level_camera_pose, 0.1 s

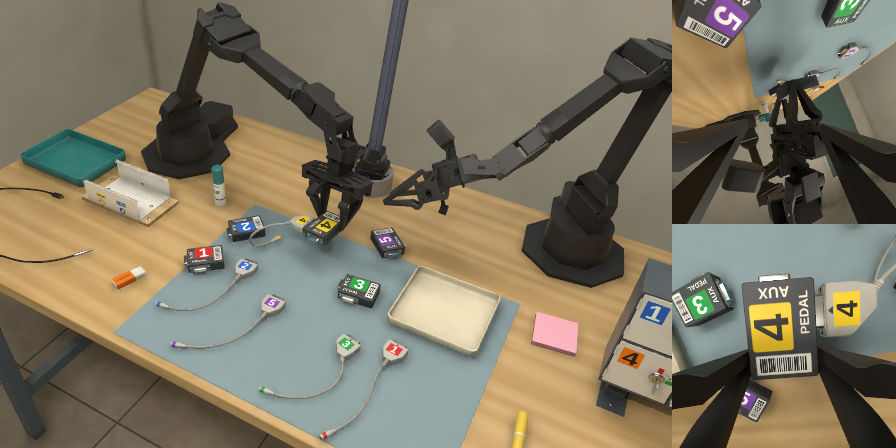R 25 748 946, -1 99 -17, -76 11 65, 49. L 136 678 942, -90 42 12, -29 -36 -89, 66. Camera 828, 3 62 78, 100 -4 0
R506687487499599483424511565049 L534670486410542512471464411066

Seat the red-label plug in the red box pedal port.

R505695486490598482423504563039 L534673484412547508468453418065
